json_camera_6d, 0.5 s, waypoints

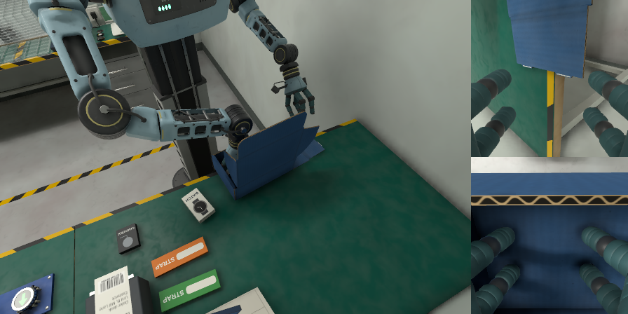R 19 42 775, 6 63 77, 87 -42 27, 54, tips 19 -36 131, 19 34 131, -19 35 131, -19 -35 131. L 251 -166 852, 31 94 17, -25 -9 96, 62, tips 18 39 131, 19 -39 131, -19 -39 131, -19 39 131. Base. Camera 659, -5 -61 -79
{"right": {"position": [0.019, 0.042, 0.775], "rotation": [-0.497, -0.650, 0.575, 0.865, -0.420, 0.273], "gripper": 0.054, "thumb": [0.019, -0.036, 0.131], "index": [0.019, 0.034, 0.131], "middle": [-0.019, 0.035, 0.131], "ring": [-0.019, -0.035, 0.131]}, "left": {"position": [0.251, -0.166, 0.852], "rotation": [-0.916, 0.342, -0.208, -0.252, -0.090, 0.963], "gripper": 0.062, "thumb": [0.018, 0.039, 0.131], "index": [0.019, -0.039, 0.131], "middle": [-0.019, -0.039, 0.131], "ring": [-0.019, 0.039, 0.131]}, "base": [0.000, 0.000, 0.000]}

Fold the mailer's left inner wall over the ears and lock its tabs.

{"right": {"position": [0.018, 0.047, 0.785], "rotation": [-0.497, -0.641, 0.585, 0.865, -0.422, 0.273], "gripper": 0.058, "thumb": [0.018, -0.032, 0.132], "index": [0.019, 0.042, 0.132], "middle": [-0.019, 0.036, 0.131], "ring": [-0.019, -0.036, 0.130]}, "left": {"position": [0.255, -0.118, 0.893], "rotation": [-0.867, 0.378, -0.324, -0.329, 0.052, 0.943], "gripper": 0.062, "thumb": [0.019, 0.040, 0.131], "index": [0.019, -0.040, 0.131], "middle": [-0.019, -0.039, 0.131], "ring": [-0.019, 0.039, 0.131]}, "base": [0.000, 0.000, 0.000]}
